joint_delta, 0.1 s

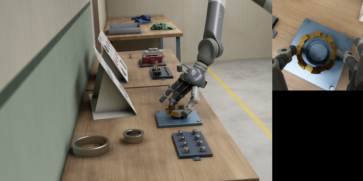R joints 29 51 51 130 48 -30 19, 571 208 57, 48 33 -81, 57 -82 0, 96, tips 0 -63 176, 30 94 177, 0 56 178, -30 96 176. Torso joints 819. Base. Camera 433 1893 612, 18 -95 -27, -98 -17 -6

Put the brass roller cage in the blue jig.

R502508500501493494504485t500525499i500501500m500464494r500500500 B500500500
